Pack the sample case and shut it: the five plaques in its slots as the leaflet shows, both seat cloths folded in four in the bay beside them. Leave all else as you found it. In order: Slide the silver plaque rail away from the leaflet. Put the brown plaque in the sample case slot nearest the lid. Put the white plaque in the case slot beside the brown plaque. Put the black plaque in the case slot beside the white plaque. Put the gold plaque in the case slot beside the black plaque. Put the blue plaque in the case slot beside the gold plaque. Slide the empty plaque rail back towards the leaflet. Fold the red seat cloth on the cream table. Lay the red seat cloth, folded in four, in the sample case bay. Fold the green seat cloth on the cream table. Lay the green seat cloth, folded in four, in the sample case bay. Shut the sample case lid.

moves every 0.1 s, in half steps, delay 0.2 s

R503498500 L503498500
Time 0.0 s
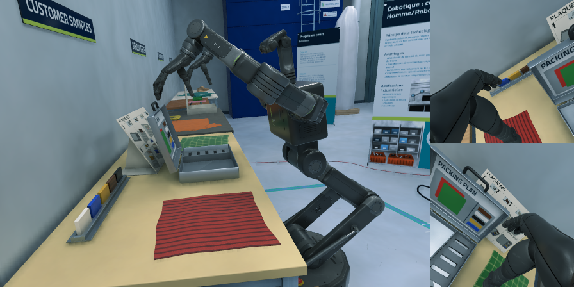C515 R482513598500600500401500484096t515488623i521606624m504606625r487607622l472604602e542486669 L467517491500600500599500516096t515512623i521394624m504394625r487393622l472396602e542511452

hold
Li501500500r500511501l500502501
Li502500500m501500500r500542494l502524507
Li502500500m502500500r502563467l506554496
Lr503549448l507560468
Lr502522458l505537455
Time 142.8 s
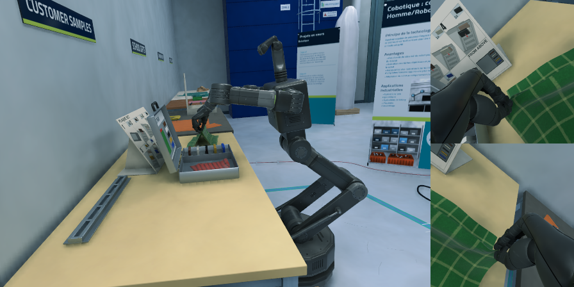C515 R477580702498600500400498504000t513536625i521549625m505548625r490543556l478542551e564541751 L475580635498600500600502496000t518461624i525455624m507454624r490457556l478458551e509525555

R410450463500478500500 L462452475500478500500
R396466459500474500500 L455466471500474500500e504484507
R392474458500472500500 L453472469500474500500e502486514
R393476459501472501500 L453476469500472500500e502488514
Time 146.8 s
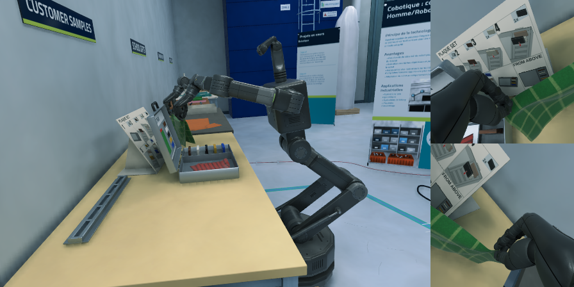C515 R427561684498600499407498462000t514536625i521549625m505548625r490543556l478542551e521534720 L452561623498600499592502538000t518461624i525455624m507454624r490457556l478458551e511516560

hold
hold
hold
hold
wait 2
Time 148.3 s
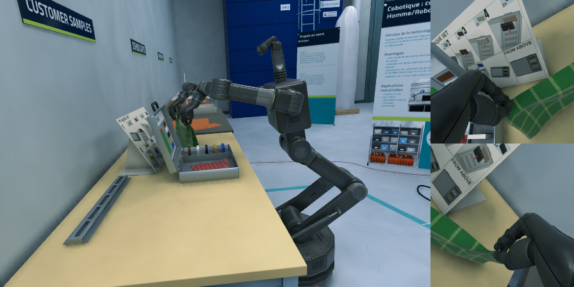C515 R436572688498600499407498462000t514536625i521549625m505548625r490543556l478542551e529539729 L461572627498600499592502538000t518461624i525455624m507454624r490457556l478458551e509520560

R565552525500498503500 L565552525500500503500
R564550523497500503500 L562550524
R564546523497500503500 L564546526497500503500
R562542524498500504500 L562542524e497534535
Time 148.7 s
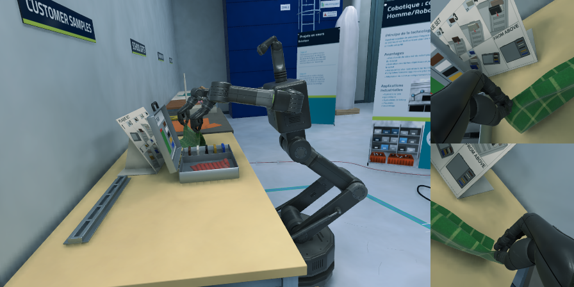C515 R448583693496600499408496462000t514536625i521549625m505548625r490543556l478542551e540544740 L473583632496600499592504538000t518461624i525455624m507454624r490457556l478458551e509524563

R562540524 L565540525498500504500e495556534
R564538523498500504500 L564538523498500504500e496572531
R564536523 L562536524498500504500
R562534524498500504500 L561536523498500504500
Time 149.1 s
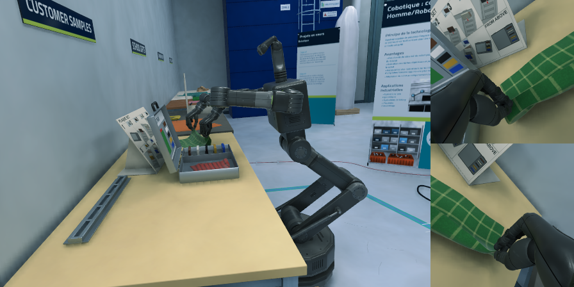C515 R458591697494600498408493462000t514536625i521549625m505548625r490543556l478542551e553546747 L483591636495600497592506538000t518461624i525455624m507454624r490457556l478458551e508531569

R555530523 L557532521498500504500e507542537
R550528520499500501500 L550528517e508552533
R542524514 L540524515e508544527
R532518512t504528489m499488493 L532520512
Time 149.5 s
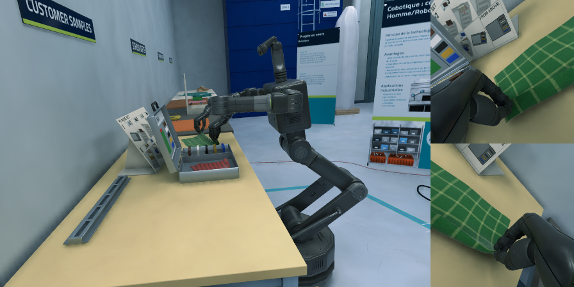C515 R471599703491600497408490462000t514536625i521549625m505548625r490543556l478542551e566546752 L497599641491600496592510538000t518461624i525455624m507454624r490457556l478458551e508542576

R518510505t503518493i501493497m500497496r500499502l500499501 L519512507501500501500t499485494i497502499m499500498r500501502l500501501
R508502500t502499498i503512501m500513500r500499503l501498505 Lt498504499i500487502m500485501r500501504l501502505
Rt501485499i502524500m500522500r500498508l500499505 Lt497518500i499473501m501478501r500503507l500501506
Rt500480500i501524500m500523500l501499507 Lt497523501i500475501m500474502r500502507l501502507
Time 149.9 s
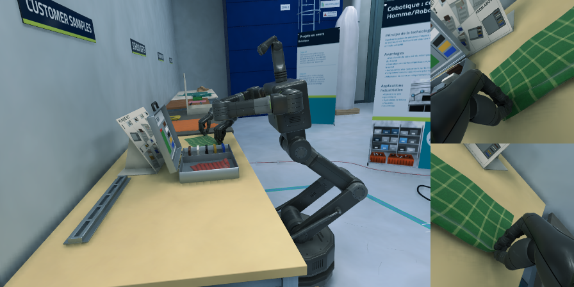C515 R478603705490599496408490462000t514536625i522549625m507549625r490543557l478542551e572545753 L503603644491599496592510538000t518461624i525454624m507454624r490457556l478458551e510548580

Rt500484501i500516499m500515500 Li499482499m499482501r500501505
Rt500494501i500505500m500506500r500499503l501499503 Lt500506500i499493499m499492500
Li499499499m500499500r500500502l500500501
R501498499 Lr500500501
